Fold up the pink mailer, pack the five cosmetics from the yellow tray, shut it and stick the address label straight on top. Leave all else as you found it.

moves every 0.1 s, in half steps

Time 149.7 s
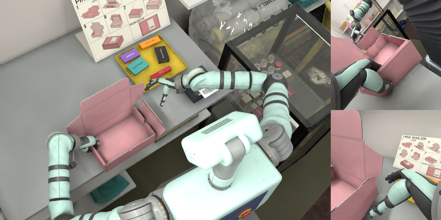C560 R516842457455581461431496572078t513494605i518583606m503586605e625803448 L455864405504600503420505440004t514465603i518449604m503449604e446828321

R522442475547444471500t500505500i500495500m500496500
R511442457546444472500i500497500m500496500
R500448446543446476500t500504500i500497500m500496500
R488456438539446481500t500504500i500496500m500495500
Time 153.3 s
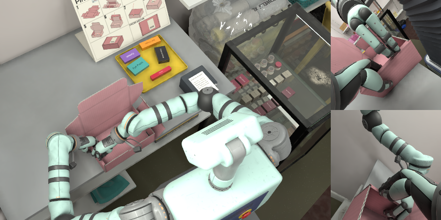C560 R465852393476596488412474461000t512536603i519540605m504541604e563808434 L455864405504600503420505440004t514466603i518449604m504449605e446828321

Rt501505499i498497499
hold
hold
hold
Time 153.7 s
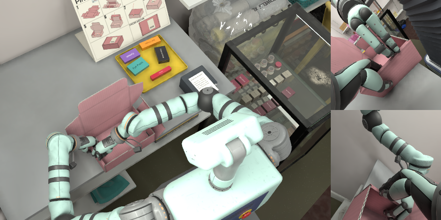C560 R465852393476596488412474461000t512535604i518542605m504540604e563808434 L455864405504600503420505440004t514466603i518449604m504449605e446828321

R502510501
R502496501t501504499m500499501 L502498501
R507472504t501494501i501506501m499509503
R515448511t500475503i501526503m499525504
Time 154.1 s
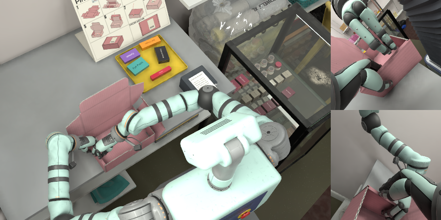C560 R466849393477597488411475461000t512534604i518542605m504541605e564807435 L455864405504600503420505440004t514465603i518449604m504448605e446828321

R532436527499498502500t501463501i502536502m500539501
R547438544t500466499i500536499m500531499
R560448563497496503500i499523497
R570454578496494507500t500491498i499513497m500510498
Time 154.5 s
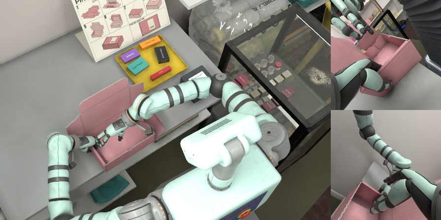C560 R475837403476596488412473460065t513499605i518576608m503578606e574800444 L455864405504600503420505440004t514465603i518448604m504448605e446828321

R575458584496492507500
R576460584496492507500t500500499i500507498m500503500
R577470582497494503500t500501500i500504498
R582484580i500503498m500499500
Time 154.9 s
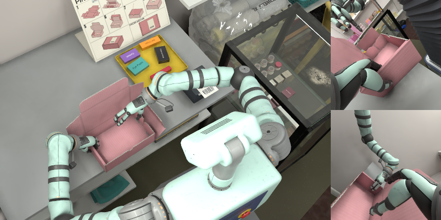C560 R493829424472595484416467457072t513496604i517580607m503583606e593798451 L455864405504600503420505440004t514465603i518448604m504448605e446828321

R586498579501496498500
R590506576501494496500
R588512573502496494500i500503498
R584518574501496498500t500502500i500507498
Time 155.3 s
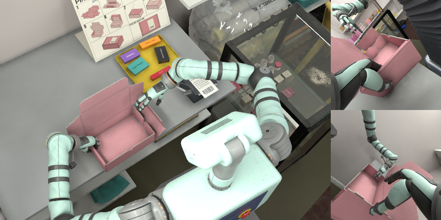C560 R509830438474595484417470454071t513497605i517579607m503582605e611798452 L455864405504600503420505440004t514465603i518448604m504448605e446828321

R573534569496494507500t500509501i500502500m500497500
R559550560488494517500t500499500i500503499m500501500
R537562543485494522500i500503499
R516566524484494524500i500502499
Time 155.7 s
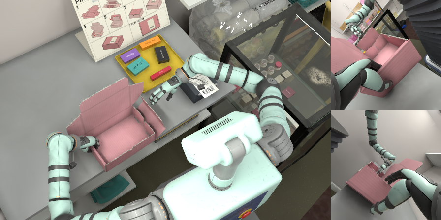C560 R522842451462589474424454453072t513498605i517583606m503582605e620809447 L455864405504600503420505440004t514465603i518448604m504448605e446828321

R500554506487494521500i500501499
R493536496491496514500
R495518496
R499504497499500502500
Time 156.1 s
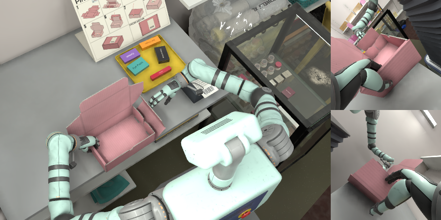C560 R521849451455584468430445454074t513496605i517583605m503583605e617819442 L455864405504600503420505440004t514465603i518448604m504448605e446828321

hold
hold
R497498495t500497500i500503500m500503500
R492498491499500502500t500496500
R487498488t500495499i500504499m500505500
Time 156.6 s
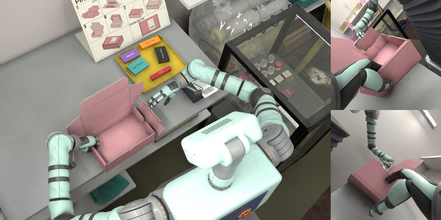C560 R520850451454583468431444454078t512494605i517585605m503585606e617819442 L455864405504600503420505440004t514465603i518448604m504448605e446828321

R482498484499498502500
R477498480499498504500
R473498479497498503500
R470500476497496503500e472502502
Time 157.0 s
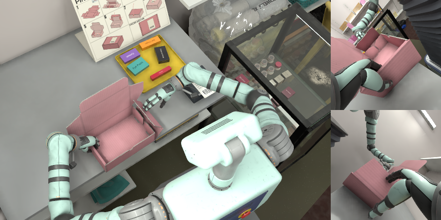C560 R514850447453582466432442454080t512491604i517588604m503588606e613821441 L455864405504600503420505440004t514465603i518448604m504448605e446828321

R468500473t500502501i500496501m500498500e470502501
R468502473500496500500i500495502m500499500
R467502473500494500500t500509502i500491502m500497500
R468504475503494499500t500516503i500488502m500495500
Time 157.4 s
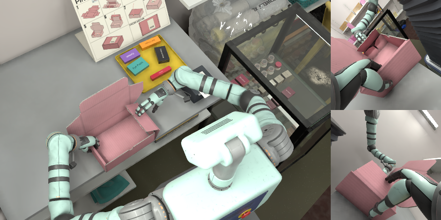C560 R507851441454581463435441452078t513494605i517583606m503586605e606822441 L455864405504600503420505440004t514465603i518448604m504448605e446828321

R470506476503496497500t501523503i500484501m500492501
R475508480503498497500t501520502i500487500m500493501
R480508483506500495500t500510500i500493499m500496500
R486508485506500494500t500498499i500501499m500500499
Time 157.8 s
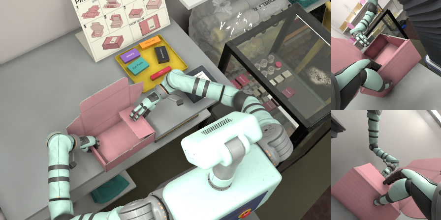C560 R501853437457583465434444449047t513513607i517567607m503578606e601822441 L455864405504600503420505440004t514465603i518448604m504448605e446828321

R490508486506500494500t500491498i500507499m500502499
R491508489507500492500t500492499
R494508492510500486500t500499499i500501500m500498500
R497510495514500483500
